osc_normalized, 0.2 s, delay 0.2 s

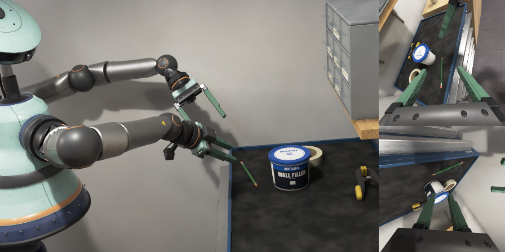R 416 -438 986, 80 -4 -60, 45 70 56, 32. L 484 -289 1019, 0 -74 -67, -83 37 -42, 80. Camera -480 -1430 1580, 57 74 -35, 75 -65 -12

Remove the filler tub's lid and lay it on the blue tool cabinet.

[0.089, -0.001, -0.023, 0.159, -0.164, 0.031, 0.21, 0.109, -0.058, -0.096, -0.140, 0.069, 0.161, -1.00]
